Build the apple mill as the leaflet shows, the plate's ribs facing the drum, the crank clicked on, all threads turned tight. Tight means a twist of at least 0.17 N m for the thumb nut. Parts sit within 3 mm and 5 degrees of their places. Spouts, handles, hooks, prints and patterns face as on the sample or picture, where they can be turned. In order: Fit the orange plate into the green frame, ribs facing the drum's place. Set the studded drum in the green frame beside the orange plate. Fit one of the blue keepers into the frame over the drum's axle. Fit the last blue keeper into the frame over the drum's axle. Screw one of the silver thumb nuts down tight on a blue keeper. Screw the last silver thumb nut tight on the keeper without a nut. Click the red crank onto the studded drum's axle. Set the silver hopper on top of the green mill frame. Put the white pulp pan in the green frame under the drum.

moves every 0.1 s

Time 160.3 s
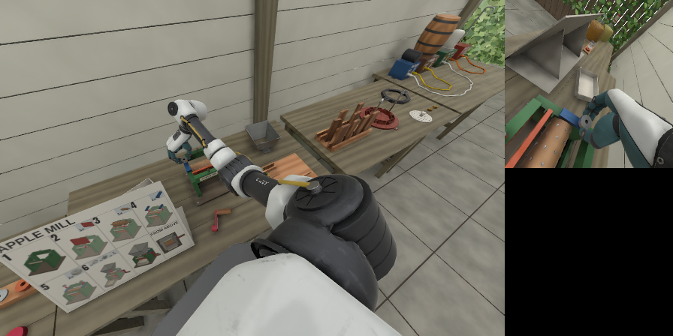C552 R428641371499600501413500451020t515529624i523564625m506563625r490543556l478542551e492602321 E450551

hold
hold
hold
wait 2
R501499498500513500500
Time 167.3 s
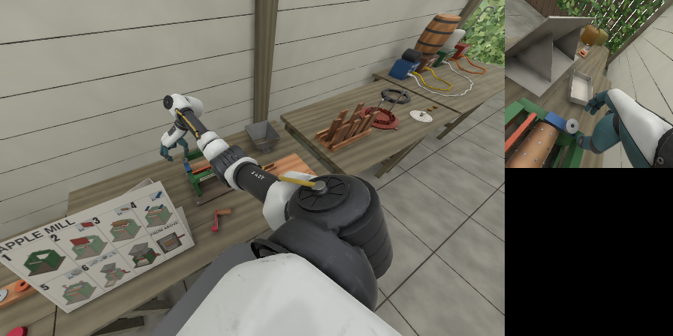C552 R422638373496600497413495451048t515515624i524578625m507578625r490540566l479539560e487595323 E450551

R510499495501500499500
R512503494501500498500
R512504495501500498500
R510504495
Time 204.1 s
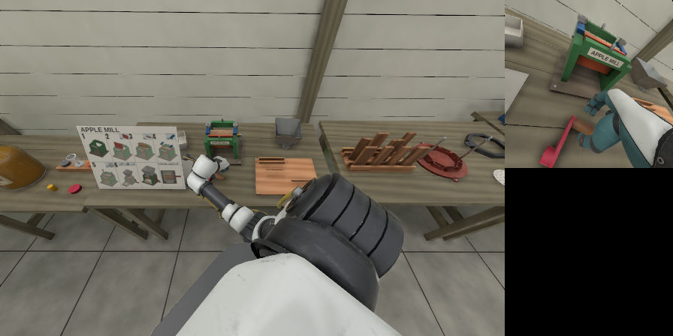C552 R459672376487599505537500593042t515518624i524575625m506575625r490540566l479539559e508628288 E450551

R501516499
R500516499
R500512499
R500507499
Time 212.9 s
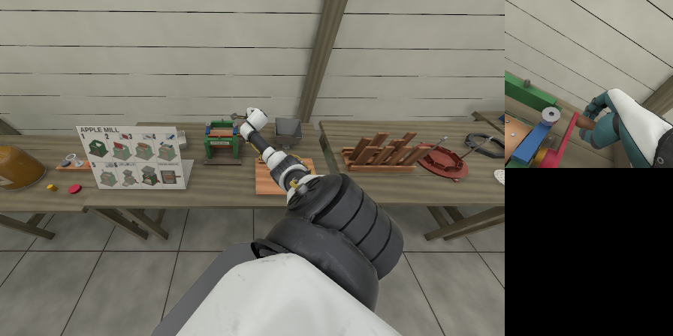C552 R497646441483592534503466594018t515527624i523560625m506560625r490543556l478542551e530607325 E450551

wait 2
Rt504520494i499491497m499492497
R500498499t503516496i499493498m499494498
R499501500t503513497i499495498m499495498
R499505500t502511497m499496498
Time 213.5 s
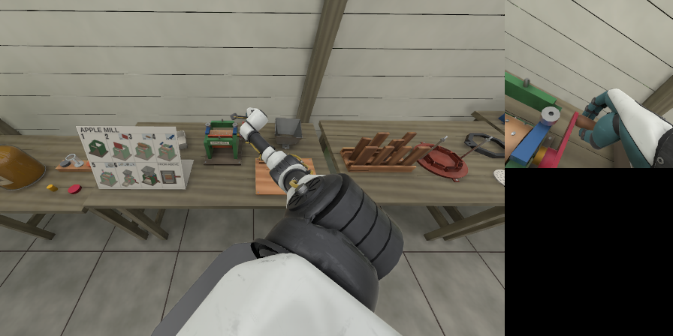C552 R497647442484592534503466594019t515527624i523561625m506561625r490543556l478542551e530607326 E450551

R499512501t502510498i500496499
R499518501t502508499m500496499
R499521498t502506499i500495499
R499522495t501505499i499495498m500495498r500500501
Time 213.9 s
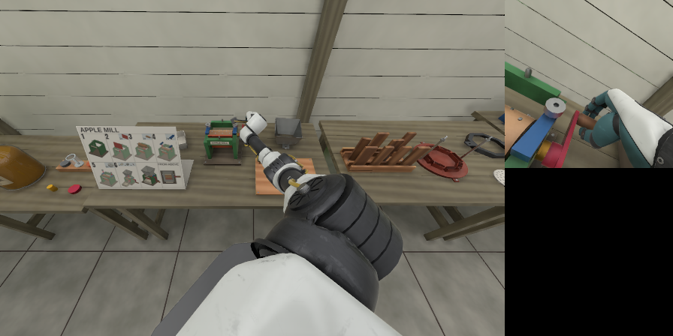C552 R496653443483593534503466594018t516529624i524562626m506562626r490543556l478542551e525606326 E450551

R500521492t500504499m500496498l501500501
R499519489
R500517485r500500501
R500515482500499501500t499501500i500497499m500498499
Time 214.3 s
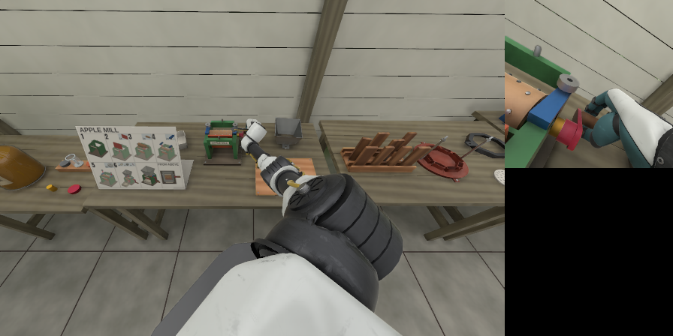C552 R497664439484593534503466594014t516532623i523562625m506561625r490542557l478542552e523608324 E450551

R500512478t500499500i500499500m500499500
R499508477t500497500i500500499m500501500r500500499
R499505475t500496500i500500499m500502499
R499500475t500498500m500501499
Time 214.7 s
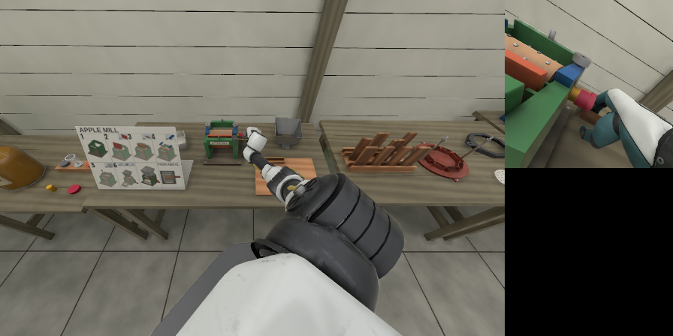C552 R497671430483593533502467594022t516530623i524569626m507565626r490542557l479542552e529614317 E450551

R499495479i499496499
R498492484i499494499
R501497491i500499500m500500499r500500501
Ri500501500
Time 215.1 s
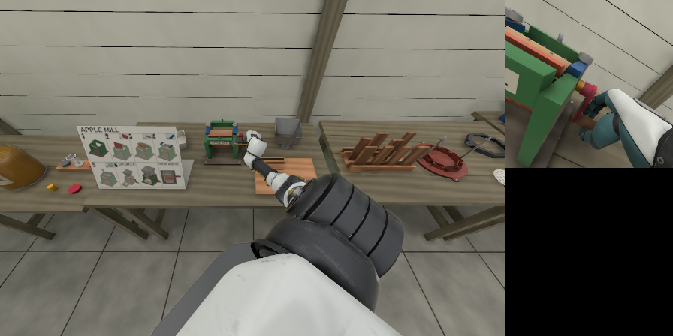C552 R496670425483592534502466594022t516528624i523565625m507565625r490542557l479542552e534617314 E450551

Rt501502500
hold
R500498498
Rt500502500m499500501
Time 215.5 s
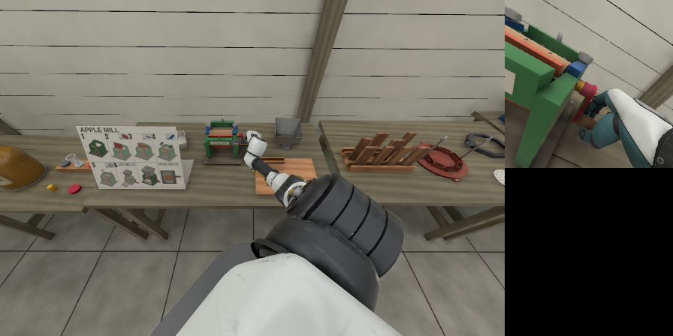C552 R496671425482592534502466594022t516528624i523566625m507565625r490542558l479542552e534617313 E450551

hold
hold
Rt500491500i500509500m500511500r500499502l500499501
Rt499489500m500513499r500498504l501497503
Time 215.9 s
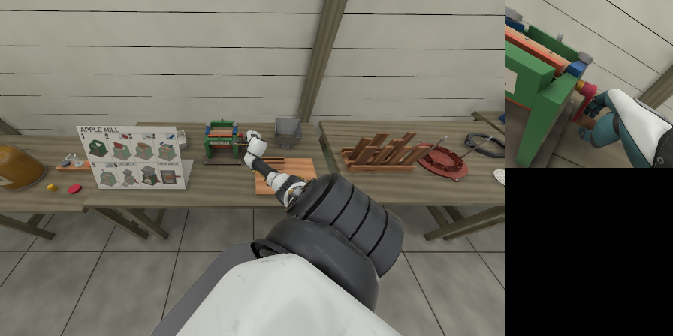C552 R496671425483592534502466594025t516528624i523568625m506568626r490542558l479541552e534617313 E450551

Rt499489500m501509499r500499503l501497504
Rt499496500m501502500l500499506
Rm500498500r500500502l500501504
Rl500500503
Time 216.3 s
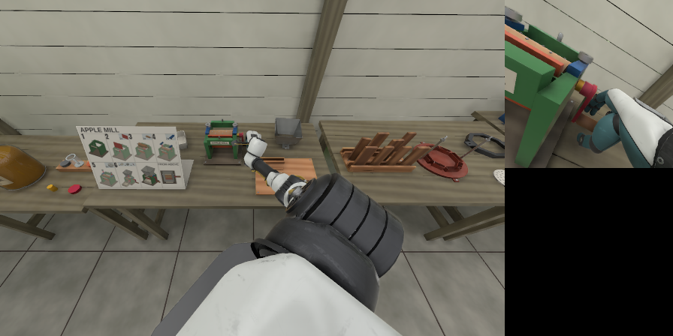C552 R496671425483592534502466594043t515518624i523575625m506576625r490541562l478539558e534617313 E450551

R501497499m500499500r500500502
R502495499r500500502
R504491499r500500502
R506486499r500500502
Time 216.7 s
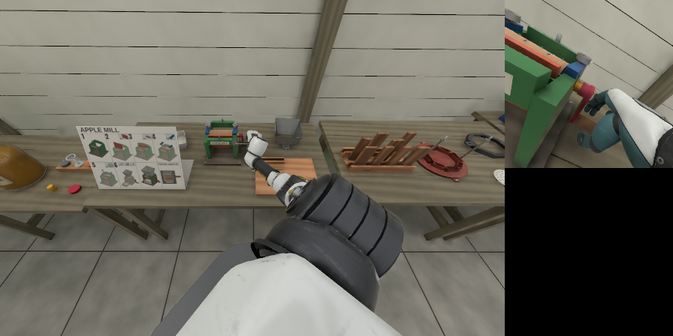C552 R497669425482592534502466594042t515518624i523575625m506575625r490541564l479539559e536617313 E450551

R508483499r500500502
R509483499
R508485499
R505489498
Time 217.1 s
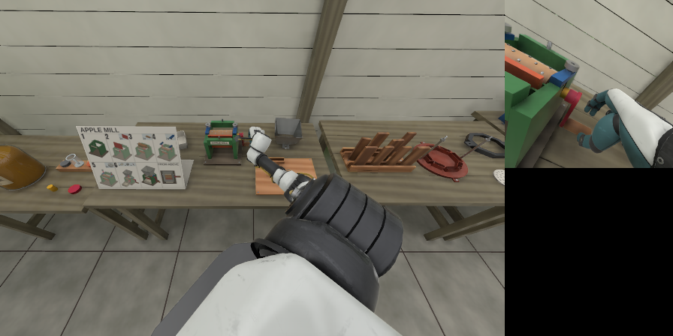C552 R501663425482592534502466594042t515518624i523575625m506575625r490541566l479539559e542616314 E450551

R502492499
hold
R500498499
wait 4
Rt500497501i500504501m500502501r500499501
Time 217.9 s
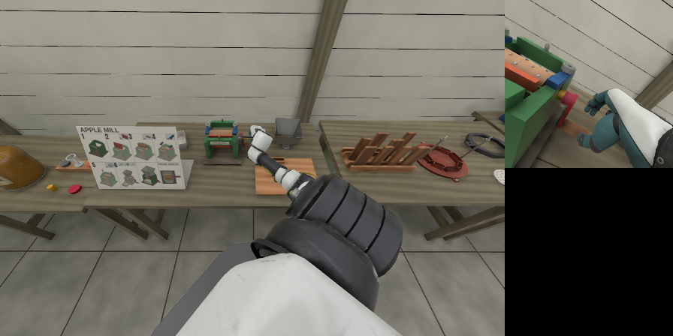C552 R501662425482592534502466594042t515518624i523575625m506575625r490541566l479539559e544615314 E450551

Rt500488502i500514502m499510502r500498512l501499504
Rt500477500i499522500m499520501r498509538l501501526
Rt500475498i498522499m498525500r497540553l497524546
Rt500481497i498515497m498521498r496564541l492558540
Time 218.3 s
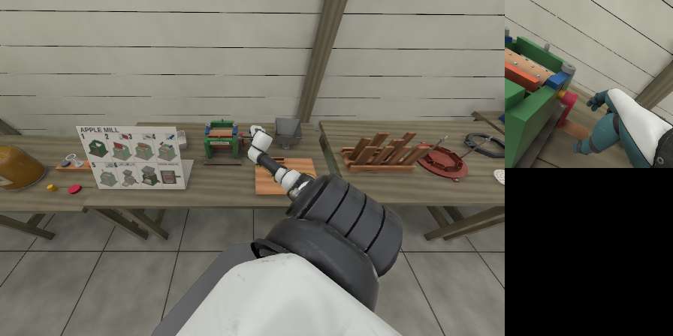C552 R501662425482592534502466594074t515502626i523593627m506590627r490541593l480536576e544615314 E450551

Ri499509498r498550518l492560518
Rr501531501l496542497
Rr501513498l500515494
Rl500507496
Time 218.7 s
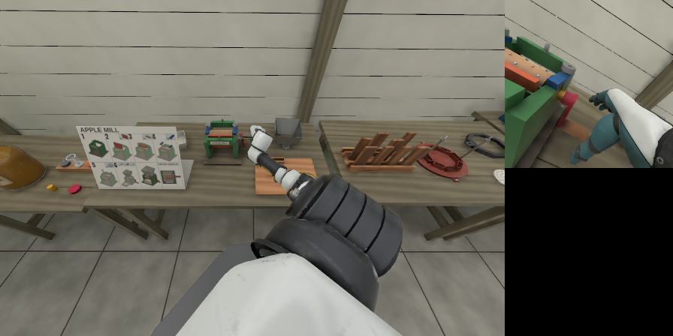C552 R501662425482592534502466594096t515488623i521606624m504606625r487604622l472601604e544615314 E450551

Rt500510501i500495501m500493500r500496499l500495503
R502497499t500516501i500488501m500487500r500489500l500489505
R505496499501501499500t500515501i500486501m500487500r500488500
R509495499t500512500i500488500m500488500r500488500l500488502
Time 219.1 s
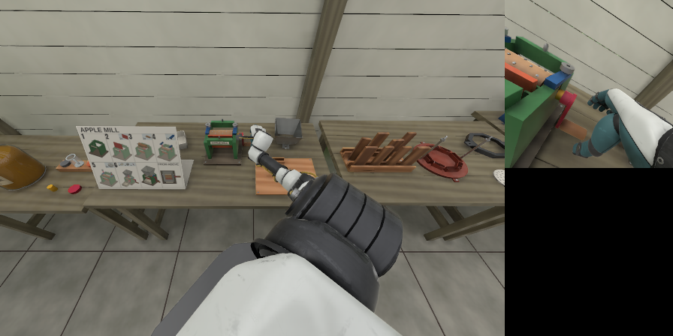C552 R502662425483592534503466594077t515502624i521594626m504595625r487596622l472591609e544615314 E450551

R512494500500502499500t500514500i500489500m500488500r500489500l500488501
R516492500500502499500t500514500i500489500m500488500r500488500l500490500
R519492499501503498500t500512500i500489500m500488500r500488500l500492499
R522491499501503498500t500508500i500488500m500488500r500488500l500497500
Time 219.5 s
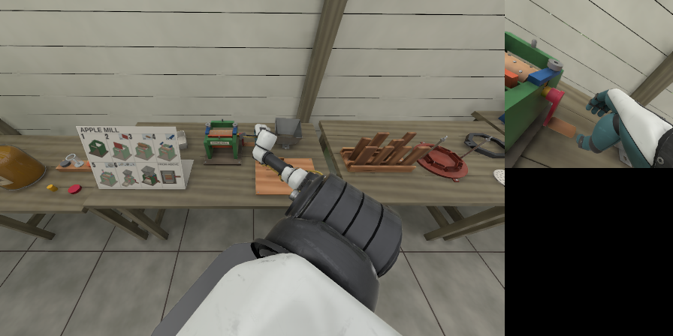C552 R509659426486592535505465594048t515517624i521580626m504580625r487582622l472577609e550613314 E450551

R522492499500503498500t500508499i500495500m500498500r500494500l500500499
R521492499500502498500t500501500i500496500m500497500r500496500l500499500
R521493499501502498500t501510498i499493499m500496499r500497500
R522493499501502498500t502523493i499485496m500491498
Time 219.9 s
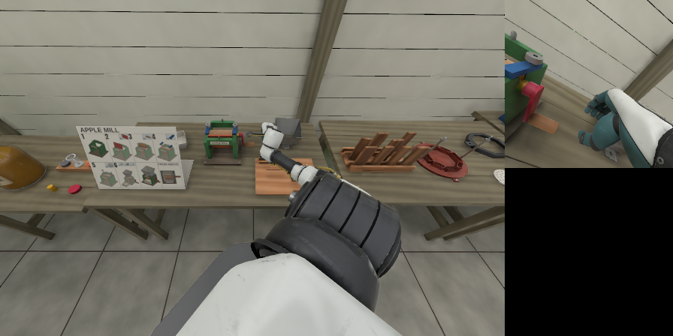C552 R518657426490593536507464593034t515523624i521572625m504574625r487574622l472575609e558609314 E450551

R522492498500503498500t500504500i500497500m500499500
R522493498500503498500t499490502i500505501
R521493498500502497500m500503501
R521493498500502497500
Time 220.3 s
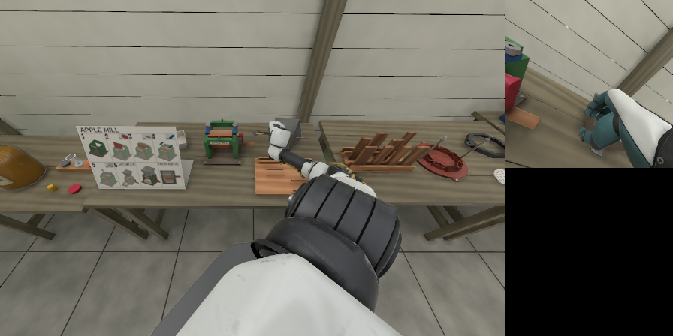C552 R526655426493593537509464593029t515527624i521570625m504572625r487572622l472575609e565604314 E450551

R521493498500502498500
R522494498500502498500
R522495498500502497500
R522495499500503497500
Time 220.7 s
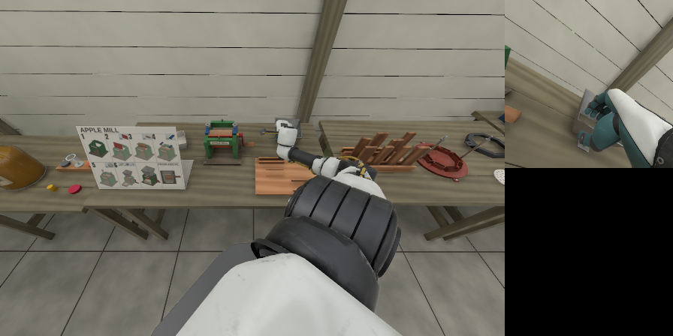C552 R537653425498593537511464593035t515522624i521572625m504572625r487572622l472575609e572597315 E450551

R522495499500503497500
R521496500500503498500
R521497500499503498500
R519498500499502498500
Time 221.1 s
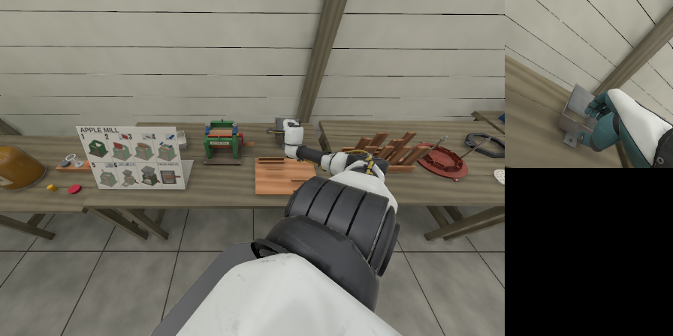C552 R546652425503593536514464592035t515521624i521572625m504572625r487572622l472575609e576592316 E450551

R515497500500502498500
R510498499500502499500
R506498499
R503498499
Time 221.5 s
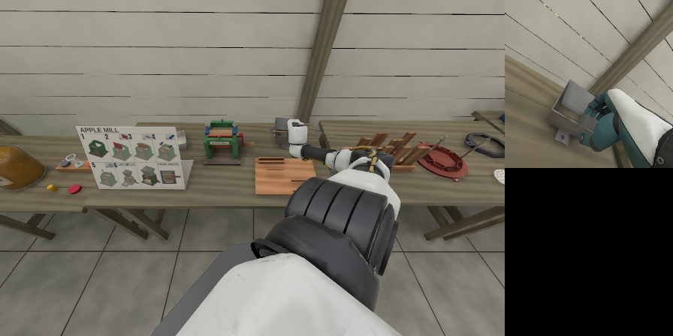C552 R551652425505593536515464592035t515521624i521572625m504572625r487572622l472575609e578589316 E450551

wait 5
R499498499
hold
hold
R499501500
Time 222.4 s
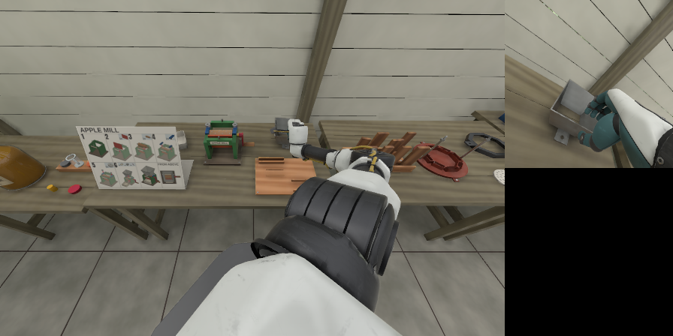C552 R552652426505593536515464592035t515521624i521572625m504572625r487572622l472575609e578589316 E450551

R499504502500500499500
R500509503
R500513505
R500516506
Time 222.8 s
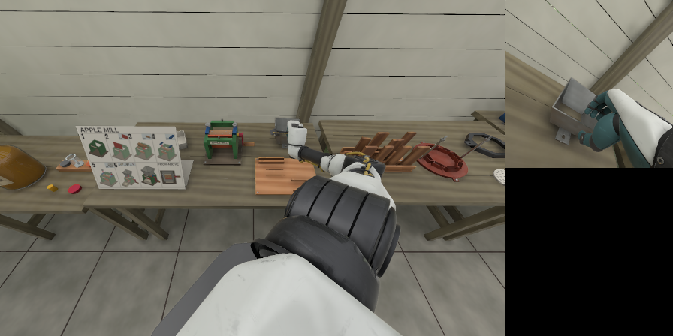C552 R552655427506593536515464592035t515521624i521572625m504572625r487572622l472575609e574595315 E450551

R499517506
R499517506
R500515506
R500511504
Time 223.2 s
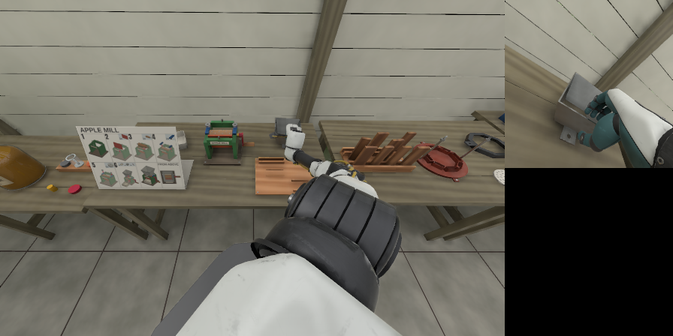C552 R552664430506593536515464592035t515521624i521572625m504572625r487572622l472575609e564604316 E450551

R500506502
R500502500
hold
hold
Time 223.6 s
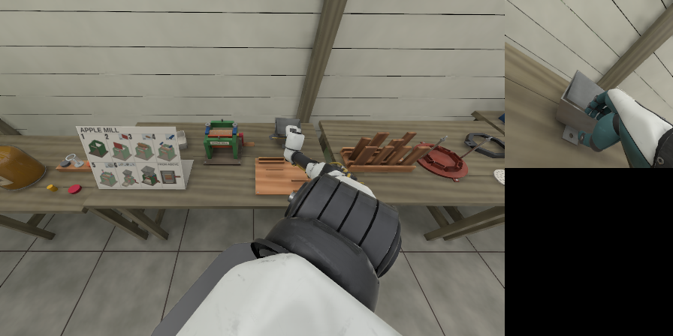C552 R552666431506593536515464592035t515521624i521572625m504572625r487572622l472575609e561605316 E450551

Rt500505500i500495500m500496500r500495500l500495500
hold
Rt500505500i500495500m500496500r500494500l500495500
Rt500504500i500495500m500496500r500494500l500495500
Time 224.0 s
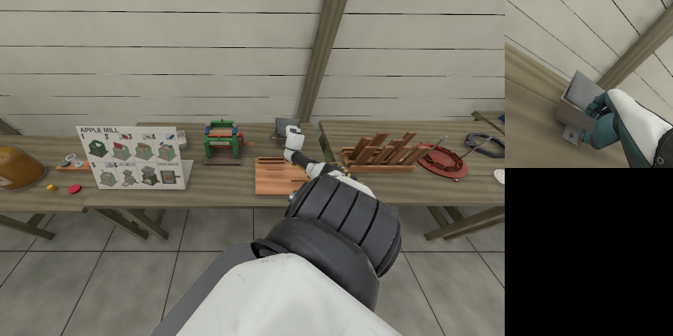C552 R552666431506593536515464592026t515526624i521566625m504568625r487566622l472569609e561605316 E450551

Rt500504500i500495500m500496500r500494500l500495500
Rt500504500i500495500m500496500r500494500l500495500
Rt500504500i500495500m500496500r500494500l500495500
Rt500504500i500495500m500496500r500494500l500495500
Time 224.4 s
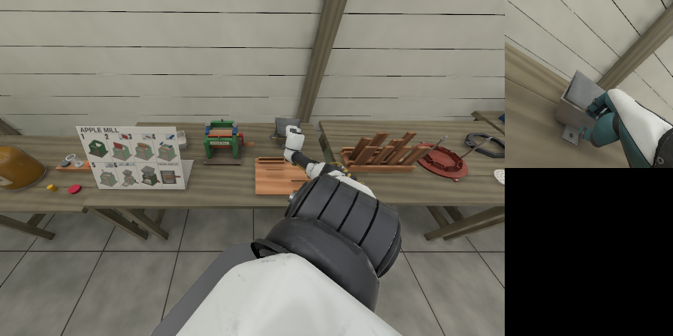C552 R552666431506593536515464592015t515531624i521560625m504563625r487559622l472563609e561605316 E450551

Rt500504500i500495500m500496500r500494500l500495500
Rt500504500i500495500m500496500r500494500l500495500
Rt500504500i500495500m500496500r500495500l501495500
Rt500504500i500494500m500496500r500499499l501495500
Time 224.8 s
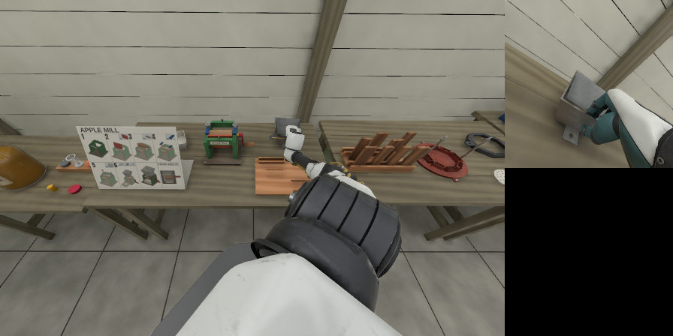C552 R552666431506593536515464592005t515536624i521554626m504558625r487554623l472557609e561605316 E450551

Rt500504500m500496500l500496500
R499498498499500500500t500504500m500495500l500497500
Rt499500500m500495500
Rt500501500i500496499m500501500
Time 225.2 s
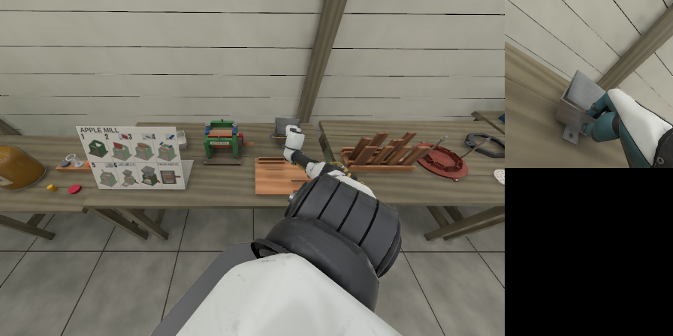C552 R552666431506593535515464592001t515537625i521552626m504553626r487554622l472554610e561605316 E450551

Rt502518493i499488495m500497498r501498499l501498499
Rt504534483i498480491m501493496r501496498
Rt507543473i498474486m501489494r501495498l500498499
Rt506542474
hold
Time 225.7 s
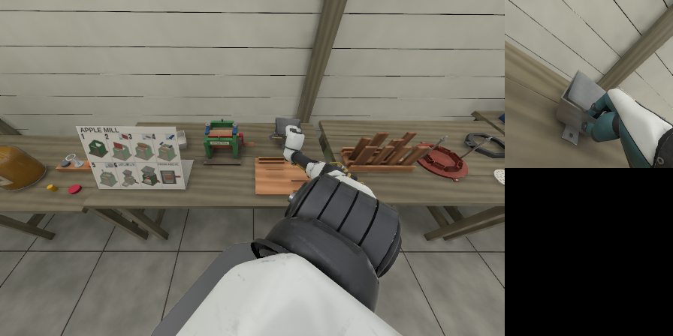C552 R552666431506594535515465592000t515540624i521551626m505552624r488553621l472553609e561605316 E450551

Ri497473486
hold
hold
hold
R500496499502500499500
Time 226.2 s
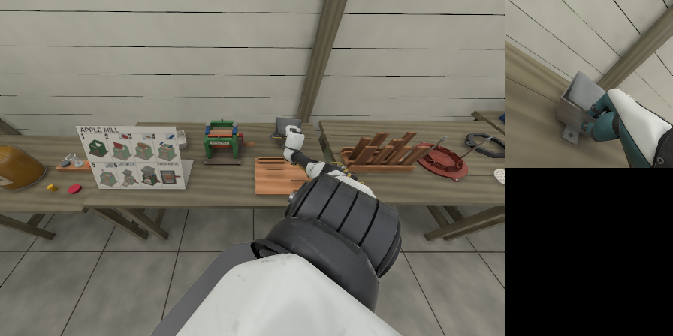C552 R552666431506593535515464592000t516540624i521551626m505552624r488553621l472553609e561605316 E450551

R499493499504500498500
R499489498506500496500
R499484497508501495500
R498481497511500494500
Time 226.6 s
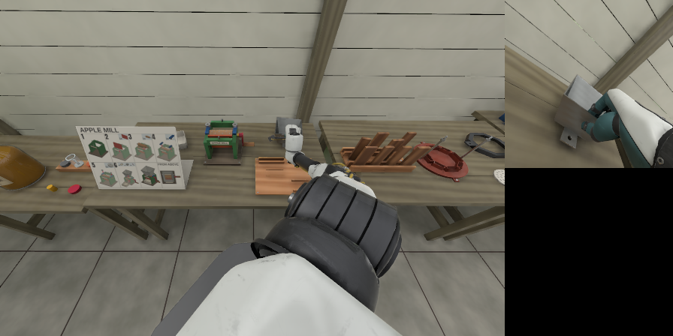C552 R552663431510590542513457589000t516540624i521551626m505552624r488553621l472553609e564605314 E450551

R498478497513500493500l501497499
R497478497512500493500
R497480497511500494500
R498486497508500496500
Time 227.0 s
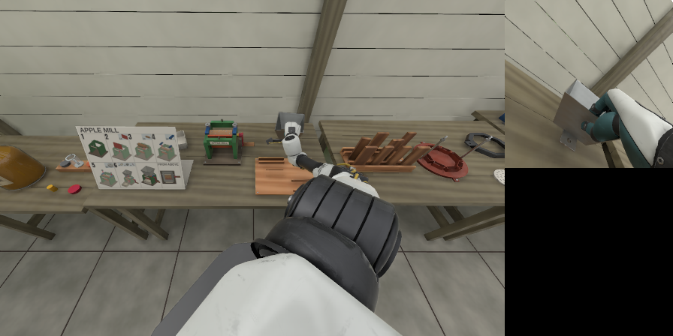C552 R552656431518581556508442581000t516540624i521551626m505552624r488552621l472552609e567603313 E450551

R499490498505500497500
R499493499503500498500
hold
hold
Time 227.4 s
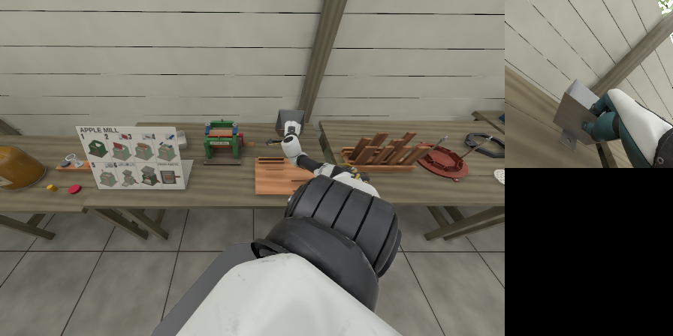C552 R552654431520578559506439579000t516540624i521551626m505552624r488552621l472552609e568603313 E450551

hold
R495493497502500500500
R489489496502499500500
R481482494
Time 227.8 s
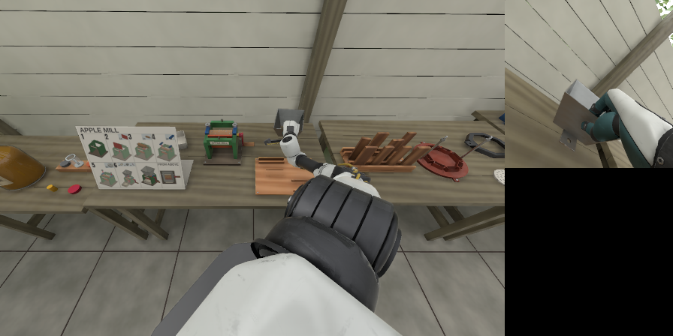C552 R550653430520578559506438579000t516540624i521551626m505552624r488552621l472552609e568603312 E450551

R474476492502498500500
R466469489502497500500
R460465488501497500500
R457464487501497500500
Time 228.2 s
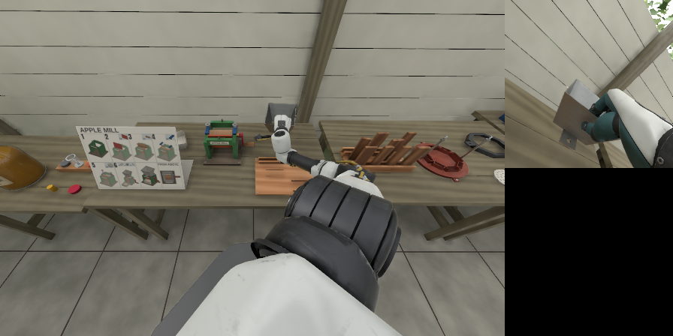C552 R535640426517578560504438579000t516540624i521551626m505551624r488552621l472552609e571601313 E450551

R455465487501497501500
R454466487500497501500i497472485m500492496l502498500
R454468487500497501500
R453470486500497502500
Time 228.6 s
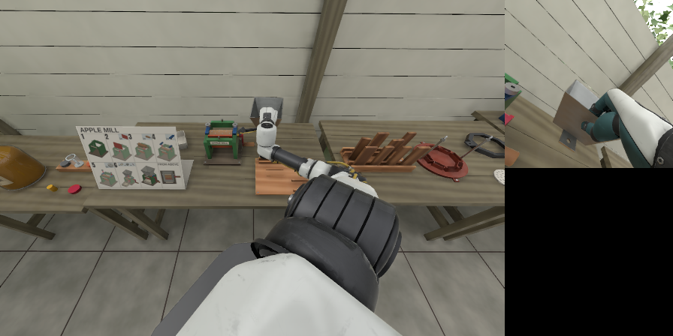C552 R516628421513579560501439579000t516540624i521551626m504551624r488552621l473552609e566604314 E450551

R451471486500497502500
R449474485499496502500
R448477485499496502500
R448481484499496502500
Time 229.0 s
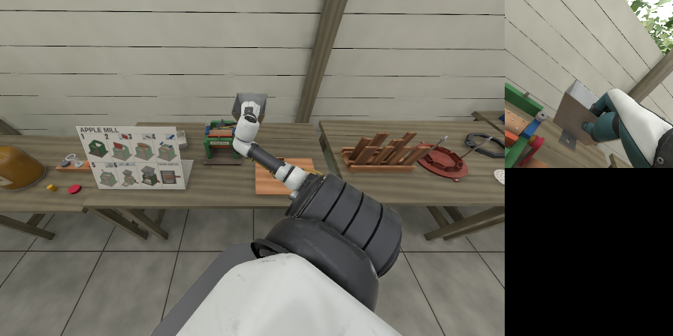C552 R497619416508581559500441581000t516540624i521551626m504551624r488552621l473552609e550614313 E450551

R447485484500496501500
R447490484500496501500
R448494485500496501500
R453499486500496501500
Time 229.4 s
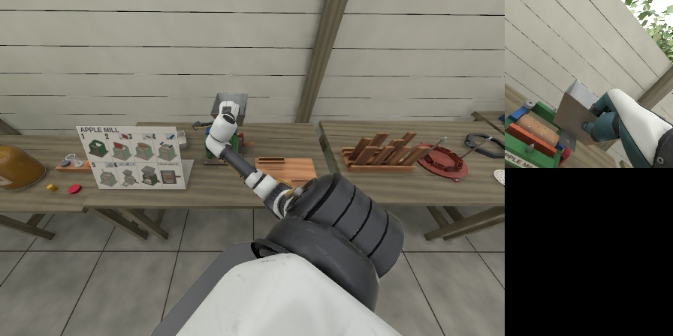C552 R473616410503582557496443582000t516540624i521552626m504551624r488552621l473552609e526621308 E450551

R459504488500497501500
R471508491500498500500l500497499
R481509493501498500500
R491508496
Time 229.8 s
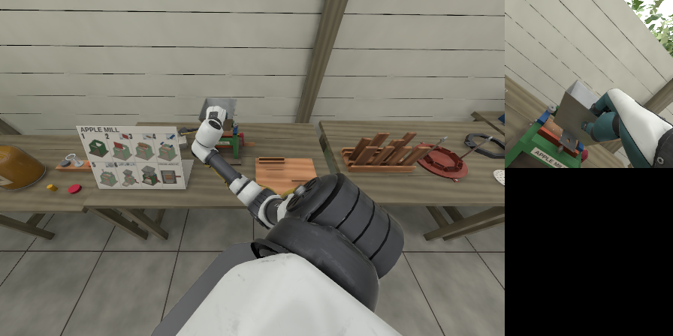C552 R462620407501583556493444583000t516540624i521552626m504551624r488551620l472551609e513622304 E450551

R497505497
R500501498
R500498498
hold
hold
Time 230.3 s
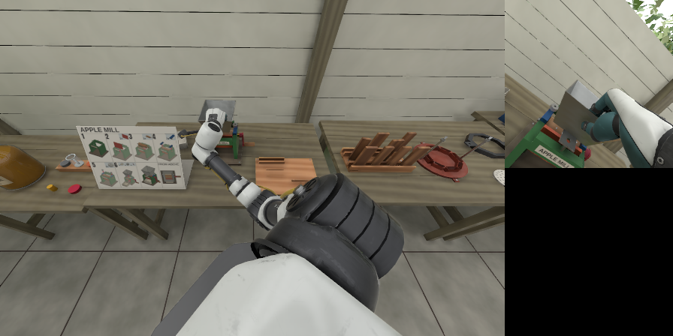C552 R461622407501583556493444582000t516540624i521552626m504551624r488551620l472551609e513623303 E450551

hold
hold
R501496498
hold
R501496498
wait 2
R501498497502499500500
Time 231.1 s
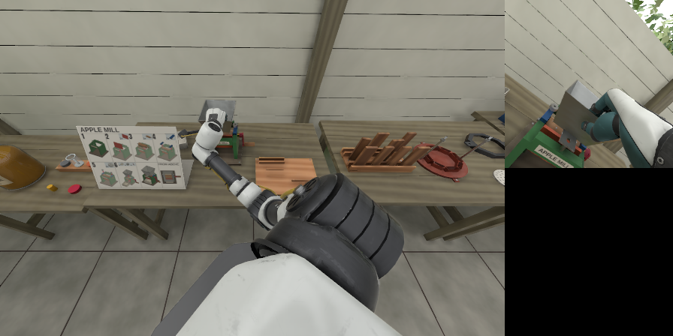C552 R461622407501583556493444582000t516540624i521552626m504551624r488551620l472551609e513623303 E450551

R501499495503499499500t505540475i497471484r500499500l502497499
R501502494505498499500
R501504495
R501505497502499500500r500498499
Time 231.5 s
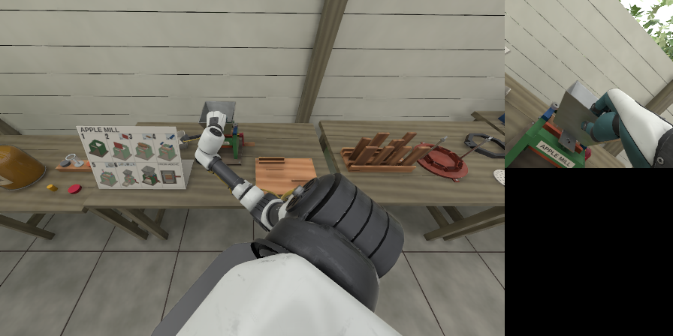C552 R462624406500581559491441580000t516540624i521552626m504551624r488551621l473551609e515624301 E450551

R501504499500499500500
R500505500499500500500
R500505500498500500500
R500503500
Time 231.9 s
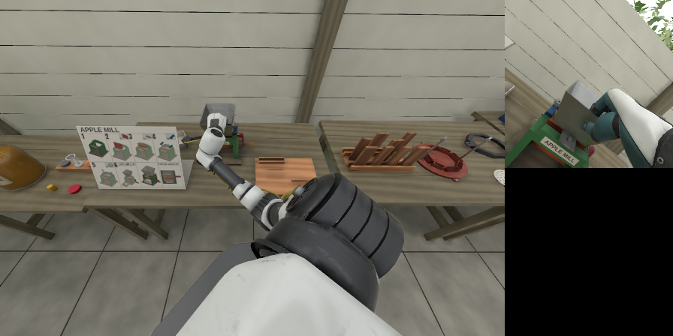C552 R462628406500582557490443582000t516541624i521552626m504551624r488551621l473551609e515624301 E450551

R501501499
hold
hold
R500498498500500500500t503531484i498477489m500494497l501498499
Rt501511496i499492497m500498499r500499500l500499500
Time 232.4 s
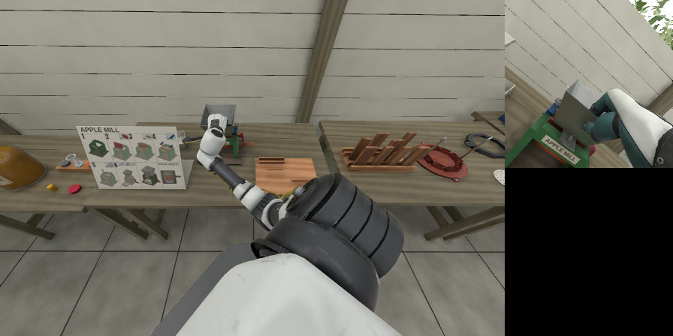C552 R462628406500583556490444582000t516540624i521552626m504551624r488551621l473551609e516624301 E450551

Rt500499500i500501500m500501500r500501500l500501500
Rt500497500i500503500m500503500r500503500l500503500
Rt500496500i500505500m500505500r500505500l500505500
Rt499483500i500520498m500515500r500514500l500519500
